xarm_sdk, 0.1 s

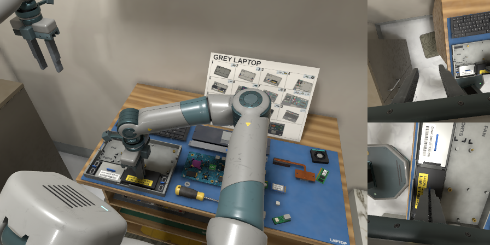R 481 22 865, 0 0 -100, 98 -19 0, 3. L 699 340 1154, 0 -1 -100, -19 -98 1, 52. Base. Camera -56 -180 1696, 69 6 -72, 8 -100 0
right.set_servo_cartesian([481.2, 21.8, 865.5, -179.9, -0.1, 79.3])
right.set_gripper_position(22)
left.set_servo_cartesian([698.6, 340.0, 1153.7, 179.6, 0.1, -10.8])
left.set_gripper_position(342)
base.move(0.0, 0.0, 0.0)

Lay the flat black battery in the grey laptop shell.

right.set_servo_cartesian([480.3, 21.4, 853.6, -179.9, -0.2, 79.3])
right.set_gripper_position(1)
left.set_servo_cartesian([698.2, 340.0, 1153.9, 179.7, 0.1, -10.8])
base.move(0.0, 0.1, 0.0)
